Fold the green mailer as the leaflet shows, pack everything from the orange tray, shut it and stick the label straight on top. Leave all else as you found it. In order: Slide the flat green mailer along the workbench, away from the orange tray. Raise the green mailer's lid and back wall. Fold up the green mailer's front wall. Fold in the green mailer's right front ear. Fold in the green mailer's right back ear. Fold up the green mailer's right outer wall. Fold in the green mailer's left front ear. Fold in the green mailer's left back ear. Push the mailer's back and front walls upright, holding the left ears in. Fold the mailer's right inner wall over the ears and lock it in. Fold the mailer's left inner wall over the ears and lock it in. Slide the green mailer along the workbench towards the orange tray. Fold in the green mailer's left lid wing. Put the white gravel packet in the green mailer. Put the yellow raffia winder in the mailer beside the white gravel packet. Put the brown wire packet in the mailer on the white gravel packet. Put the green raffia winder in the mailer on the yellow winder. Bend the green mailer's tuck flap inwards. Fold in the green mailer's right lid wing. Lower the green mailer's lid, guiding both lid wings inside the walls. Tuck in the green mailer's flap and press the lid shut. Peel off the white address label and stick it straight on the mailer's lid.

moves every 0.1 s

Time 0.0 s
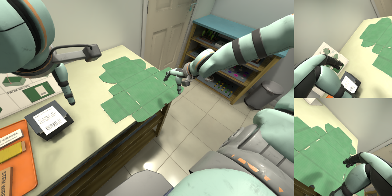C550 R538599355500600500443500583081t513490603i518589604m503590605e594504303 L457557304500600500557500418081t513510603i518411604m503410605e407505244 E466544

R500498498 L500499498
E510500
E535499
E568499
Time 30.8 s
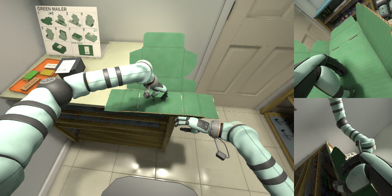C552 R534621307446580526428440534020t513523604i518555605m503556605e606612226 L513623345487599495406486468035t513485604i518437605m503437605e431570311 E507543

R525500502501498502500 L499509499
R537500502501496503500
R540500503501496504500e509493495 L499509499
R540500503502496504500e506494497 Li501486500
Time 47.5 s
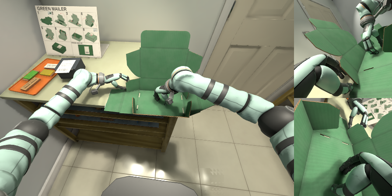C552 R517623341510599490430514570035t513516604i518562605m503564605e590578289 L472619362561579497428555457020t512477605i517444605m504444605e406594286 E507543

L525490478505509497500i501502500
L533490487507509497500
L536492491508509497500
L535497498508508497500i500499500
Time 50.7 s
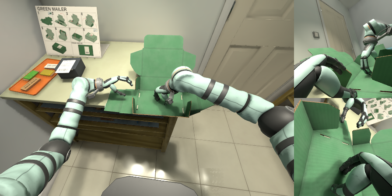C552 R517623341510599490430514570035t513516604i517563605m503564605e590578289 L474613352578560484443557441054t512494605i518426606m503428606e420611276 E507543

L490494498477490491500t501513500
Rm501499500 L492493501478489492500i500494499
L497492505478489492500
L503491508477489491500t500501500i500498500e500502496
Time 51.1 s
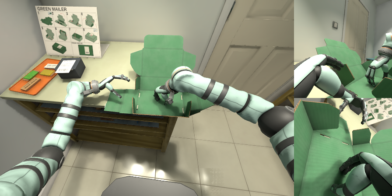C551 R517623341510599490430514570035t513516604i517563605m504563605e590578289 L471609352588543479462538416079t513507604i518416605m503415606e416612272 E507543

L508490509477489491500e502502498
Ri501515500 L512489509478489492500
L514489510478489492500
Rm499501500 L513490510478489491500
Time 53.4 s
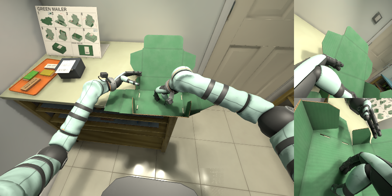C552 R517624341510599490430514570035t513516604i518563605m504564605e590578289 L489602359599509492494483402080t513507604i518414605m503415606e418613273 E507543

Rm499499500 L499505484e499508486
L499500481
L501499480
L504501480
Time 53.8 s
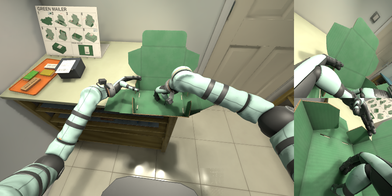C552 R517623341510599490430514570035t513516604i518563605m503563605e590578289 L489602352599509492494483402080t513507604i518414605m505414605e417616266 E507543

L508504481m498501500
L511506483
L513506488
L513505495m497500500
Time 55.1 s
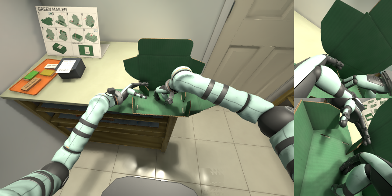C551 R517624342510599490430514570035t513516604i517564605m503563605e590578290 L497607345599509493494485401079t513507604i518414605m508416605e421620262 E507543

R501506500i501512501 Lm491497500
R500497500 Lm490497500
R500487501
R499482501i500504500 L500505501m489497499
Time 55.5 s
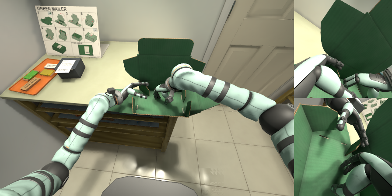C552 R517621341511599489430515570040t513516604i518575606m503563605e590576290 L497606345599509493494486401079t513507604i518414605m508416606e421619261 E507543

R500481500500500500500i500492499 Lm488496499
R503469502504501504500i500489499 Lm488496498
R506455506509503508500i500490499 Lm487496498
R507450510511504510500 Lm487496498
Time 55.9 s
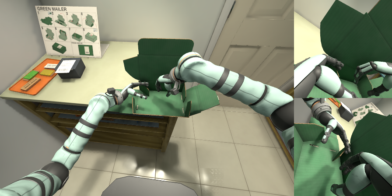C552 R518605343503600498431503573035t513516604i518564605m503563605e595571290 L497606344599509493494486401079t513507604i518414605m506416605e421620261 E507543

R506450514511503511500 Lm487495498
R505458525512503511500 Lm486496499
R505468536511503510500e498502501
R504484539507502506500 Lm486497499
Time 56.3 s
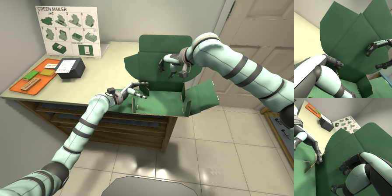C551 R520588356488598515436481574034t513516604i518563605m503562605e598568290 L497606345599509493494486401080t513507604i518414605m505414605e421619261 E507543

R503498537m500501500 Lm485497498
R503504529
R501505515m500504501 Lm484500498
R497501484
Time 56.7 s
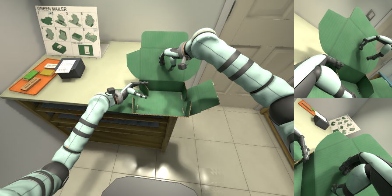C552 R521589364487598516436479574034t513516604i518563605m504561605e592568292 L497605345599509493494487401081t513507604i518414605m505413605e421619261 E507543

R492498454m500505501 Lm484501499
R488504441499493500500 Lm484500499
R485512441499485499500
R483515443498481499500m500499500
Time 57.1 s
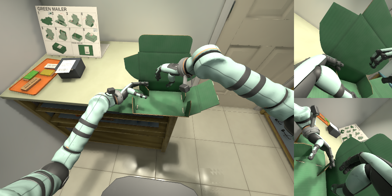C551 R515592340486598515426480564036t513516604i518563605m504565606e601571286 L497605345599509493494487401079t513507604i518414605m503415605e421620261 E507543

R482516443498479499500
R483516443498478499500
R483517444498479499500m500499500e502514491 Lm485497498
R485525452498481499500e499520490
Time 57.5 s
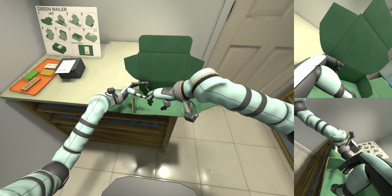C551 R508600316484598509410482539035t513516604i518563605m504564606e604577282 L497606345599509493494487401079t513507604i518414605m503416606e421620262 E507543

R488534462498484499500e497524489 Lm485496498
R493536477498490499500 Lm486496498
R497533492
R499520499
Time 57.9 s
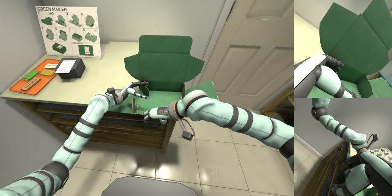C551 R506615307484599505405483528035t513516604i518563605m504563606e603586277 L497606345599509493494487401079t513507604i518414605m503415606e421620262 E507543

Lm486496497
hold
R500499501
R500499502 Lt500502499i500498499m485493497
R500498508 Lt500504499i500497499m485490498
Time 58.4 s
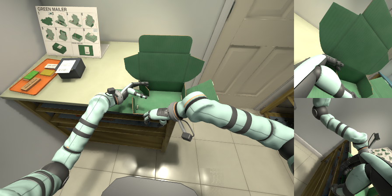C551 R506615307484599505405483528035t513516604i518563605m504563606e603587277 L497606345599509493494487401080t513507604i518414605m503415605e421620262 E507543

R501498515 L499509502m485490497
R501498518 L499509503m485491497
R502498519
R502498519 Lm485492496
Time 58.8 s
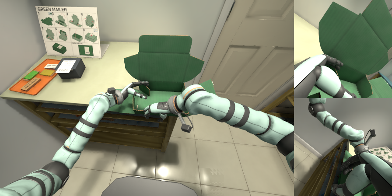C551 R506614315484599505405483528035t513516604i518563605m504563606e601585279 L498606345599509492494487401081t513511603i518412604m503411606e421620262 E507543

R501498518 L498509503495500500500
R500499512 L498512502500502499500m485493496
L496514501506503498500e506504494
R500500502m499500499 L495515501508503497500
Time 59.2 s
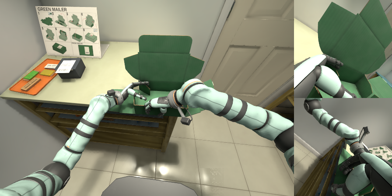C551 R507614319484599505405483528035t513516604i518563605m504563606e600584280 L497607345599508490491496401081t513511603i518411604m503409605e422620261 E507543

L496514502507503498500
L496513503504502499500
L496512503502502499500m485497497
L496510502499501499500m486498497
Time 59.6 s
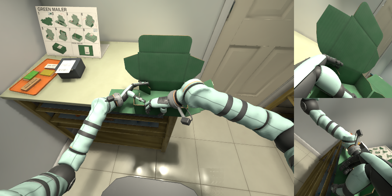C551 R507614319484599505405483528035t513516604i518563605m503563605e600584280 L497609345599508487486511401081t513511603i518411604m503407605e426622260 E507543

L496509502m486499498
Lt498500500m486500498
Rm500499501
Lm486501499
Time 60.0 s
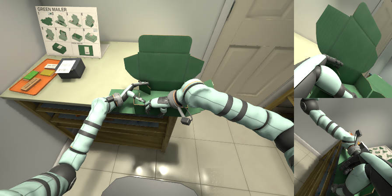C551 R507614319484599505405483528035t513516604i518563605m503563605e600584280 L497609344599508486485513402081t514510603i518411604m503407605e426622260 E507543

Lt498501500
Lt497501500m487501499
R499500502 Lm487501499
Rm500501500 Lm487501499
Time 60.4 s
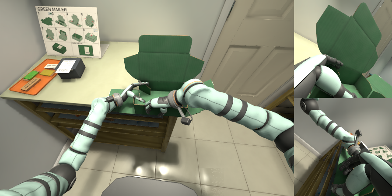C551 R507614319484599505405483528034t513516604i518563605m503563606e600584280 L497609345599508486485513402081t513510604i518411604m503409605e426622260 E507543

Lm487501498
Lt498502499m487501498
hold
hold
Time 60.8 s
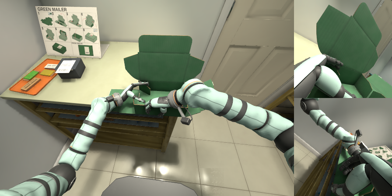C551 R507614319484599505405483528035t513516604i518563605m503563605e600584280 L497609345599508486485513402081t512510603i518411604m503411605e426622260 E507543

hold
Rm500501499
Lm487499499
hold
Lt499501499
hold
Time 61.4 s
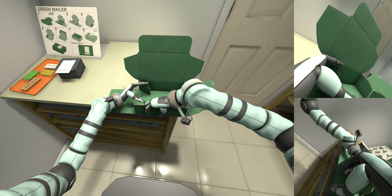C551 R507614319484599505405483528034t513516604i518563605m504563604e600584280 L497609345599508486485513402081t512511603i518411604m503410605e426621260 E507543

Rm500502501
Lt500499500
Lt500498501
Lt499496501
Lt499496501
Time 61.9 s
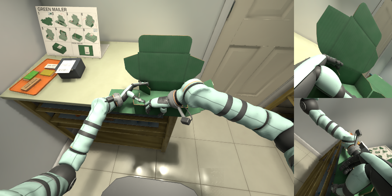C551 R507614319484599505405483528035t513516604i518563605m504564605e600584280 L497609345599508486486513402081t513510603i518411604m503410605e426622260 E507543

Lt499496501
hold
Lt498498500
Rm500500501 Lm487501499
Lt497500499
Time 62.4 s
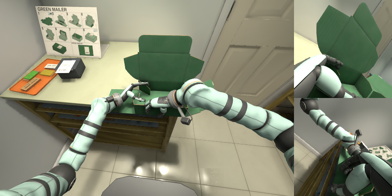C551 R507614319484599505405483528035t513516604i518563605m504564606e600584280 L497609345599508486486513402081t514505604i518411604m503410605e426622260 E507543

hold
Rm500500499
Rm500499499
hold
hold
hold
Rm499500500
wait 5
Lt498500500
Lm487500498
hold
Lt499500499
Rm501500500
hold
hold
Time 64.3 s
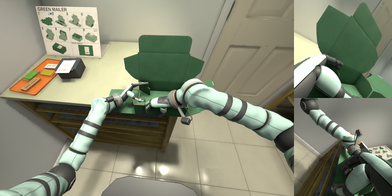C551 R507614320484599505405483528035t513516604i518563605m504563605e600584280 L497609345599508486485512402081t514505602i518411604m503411605e426622260 E507543

Lt498501500m487499499
hold
Rm499500500
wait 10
Lt497500500
Lm488500499
hold
hold
hold
R518502489m500501500 L497507502497500499500
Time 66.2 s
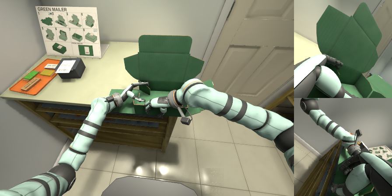C551 R507614319484599505405483528035t513516604i518563605m503563605e600584281 L497609345599508486486512402081t513506603i518411604m503410605e426622260 E507543

R537504478501501502500 L497506502498500499500
R548509480504503509500e543510446
R552514487506504516500m500499500e541514431
R554516490507505519500m500499500e534511427 Lt499500499
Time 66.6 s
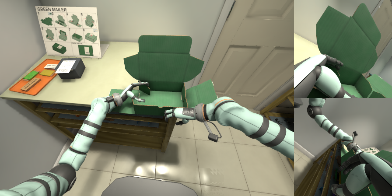C551 R529619311468594513411465530035t513516604i518563605m503563605e618587258 L496609345599508486485514402081t512506603i518411604m502411606e426622260 E507543

R553516492508506519500e523512428 L498507501497499500500m489499498
R552517493509507519500e507521430 L499507501497496500500
R552517494509507519500e491530435 L499506501496494499500
R552516497509506519500 L499506501496493499500t500501500
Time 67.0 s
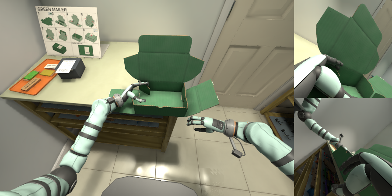C551 R552625309444578528428438531035t513516604i518563605m503563605e622596228 L497609345599508491490514401081t512505602i518411604m502411605e427622259 E507543

R548515504509507520500 L500506501496493499500m490498499
R529509524509507520500e462539498 L500507501496493499500
R509504542508506518500e453541525 L500507502497494500500
R498501542505505512500e460529532 L499507502497496500500
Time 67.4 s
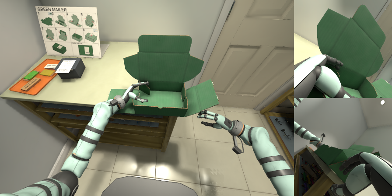C551 R562628321428555542452417528035t513516604i518563605m503563605e606612226 L498609345600508500498514401081t513506602i518411604m502410605e429624255 E507543

R494499532502503506500e474515526 Lm491499499
R495498517501501502500e487506515 L497506501
R498499505 Lt501500500
Lm491498498
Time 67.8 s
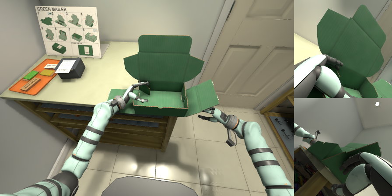C551 R561628327427552544455415527035t513516604i518563605m503563605e599616233 L498609345600508500499514401081t513506602i518411604m502411605e429624255 E507543

hold
hold
Lt499500500m492497499
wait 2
Lm492497499
hold
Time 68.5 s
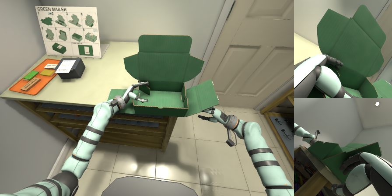C551 R561628327427552544455415527035t513516604i518563605m503563605e599616233 L498609345600508500499514401081t514506602i518411604m503410605e429624255 E507543

hold
hold
hold
Lt498500500m492498499
hold
hold
hold
hold
hold
hold
hold
Lm492499499
hold
hold
hold
hold
hold
hold
hold
hold
hold
hold
Lt500501500
hold
hold
Lt499500500
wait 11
Lm492498499
hold
hold
hold
hold
Lm492498499
Lm492498499
Lm492498498
hold
hold
Lm492497499
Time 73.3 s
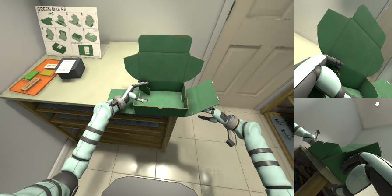C551 R561628327427552544455415527035t513516604i518563605m503563605e599616233 L498609345600508500499514401081t513506603i518411604m504411605e429624255 E507543

hold
hold
Lm492497499
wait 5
Lm491499500
hold
hold
Lt498500500m491499499
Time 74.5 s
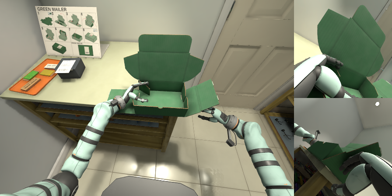C551 R561628327427552544455415527035t513516604i518563605m503563605e599616233 L498609345600508500499514401081t513506603i518411604m504410606e429624255 E507543

hold
hold
hold
hold
Lm491499499
Lt499500499m491499498
hold
hold
Lm491499499
Lt500501500
hold
Lm491498499
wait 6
L498504501499499498500
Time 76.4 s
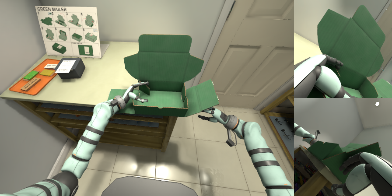C551 R561628327427552544455415527035t513516604i518563605m503563605e599616233 L498609345600508500499514401081t513506602i518411604m504411605e429624255 E507543

L498503501500499498500
Lm491498500
Lm492498500
Lm493498500
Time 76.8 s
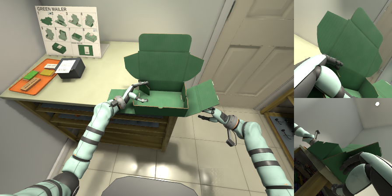C552 R561628327427552544455415527035t513516604i518563605m503563605e599616232 L498609345600508501499516401081t513506602i518411604m502409605e430624254 E507543

hold
hold
Lm494500499
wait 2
L498504501499500499500m495499499
Lm495499499
hold
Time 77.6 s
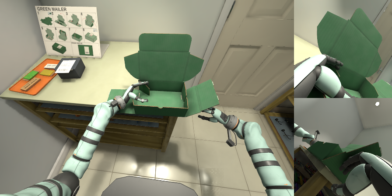C552 R561628327427552544455415527035t513516604i518563605m503563605e599616232 L498609345600507500499517401081t513506602i518411604m502410605e430624254 E507543

Lm495499499
hold
Lm495499499
L498504500498499499500
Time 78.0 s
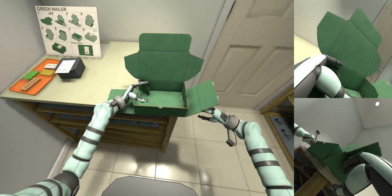C552 R561628327427552544455415527035t513516604i518563605m503563605e599616232 L498609345600508500499516401081t513506602i518411604m503410605e430624254 E507543

Lm496499500
hold
Lm495500500
hold
hold
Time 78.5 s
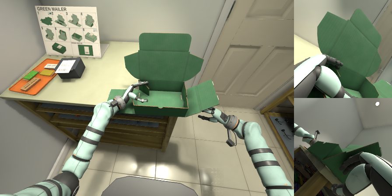C552 R561628326427552544455415527035t513516604i518563605m503563605e599616232 L498609345600508501499516401081t513506602i518411604m504410605e430624254 E507543

hold
hold
hold
hold
Lm495500500
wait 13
Lm495501500
hold
hold
hold
hold
hold
Lm494500499
hold
hold
hold
hold
Lm494499500
hold
hold
hold
hold
hold
hold
hold
hold
Lm494500500
hold
hold
hold
hold
hold
hold
hold
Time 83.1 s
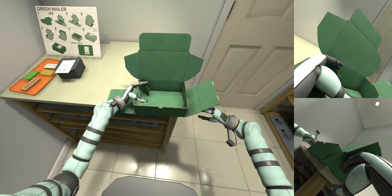C552 R561628326427552544455415527035t513516604i518563605m503563605e599616232 L498609345600508501499516401081t513506602i518411604m504410605e430624254 E507543

R498486502500496500500 L499503500497500499500
R498473504499493499500 L499502500
R499464508499491498500e513487520
R498458513499491498500e509487527
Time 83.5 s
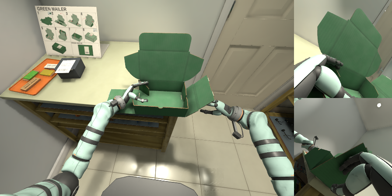C552 R560615329424554535451416523034t513516604i518563605m503563605e603612238 L498609345600508500499515401081t513506602i518411604m503410605e430624254 E507543

R492460517499491498500
R485465519500491498500 Lm494501500
R478470520500491498500
R474474518499491498500
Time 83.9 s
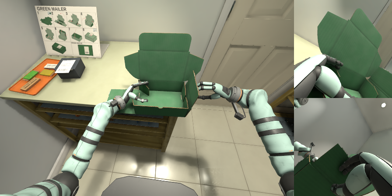C552 R553601337421557523445418516034t513516604i518562605m503563605e605605252 L498609344600507501499515401081t513506602i518411604m503410605e430624254 E507543

R474484513498490495500 Lt501500500
R476495507498489491500
R481505504498491489500i499502500
R486512502498493488500
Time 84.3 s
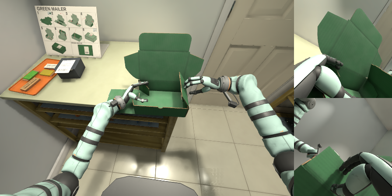C552 R545600340426566511435425510034t513516604i518563605m503563605e603599265 L498609344600507501499515401081t514506602i518411604m503410605e430624254 E507543

R491514501499494488500
R495513502499496489500 Lm495501499
R498511501499498489500 Lt499500500
R500508500499499490500i501499500 Lm495500499
